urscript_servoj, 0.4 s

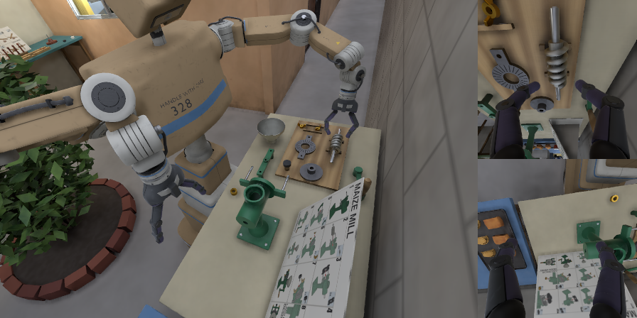R joints 134 48 -114 121 -84 28 69, 329 -319 299, 0 0 -100, 0 100 0, 126, tips 0 -74 146, 0 74 147. L joints 93 35 -123 55 -53 33 -51, 500 353 95, 5 -29 -96, 98 18 0, 58, tips 0 38 146, 0 -37 147. Torso joints 511. Base. Camera 656 -426 754, -48 50 -72, 81 58 -14
servoj([2.3367, 0.8316, -1.9836, 2.1136, -1.4628, 0.4961, 1.2055]) # right
rq_move(0) # right
set_thumb([0.000, -0.074, 0.146]) # right
set_index([0.000, 0.074, 0.147]) # right
servoj([1.6260, 0.6134, -2.1392, 0.9583, -0.9235, 0.5712, -0.8952]) # left
rq_move(137) # left
set_thumb([0.000, 0.038, 0.146]) # left
set_index([0.000, -0.037, 0.147]) # left
set_torso([0.511])
set_base([0.000, 0.000, 0.0000])

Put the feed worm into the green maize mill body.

servoj([1.4787, 0.5342, -2.1591, 0.7961, -0.8220, 0.5965, -0.9070]) # left
set_index([0.000, -0.038, 0.146]) # left
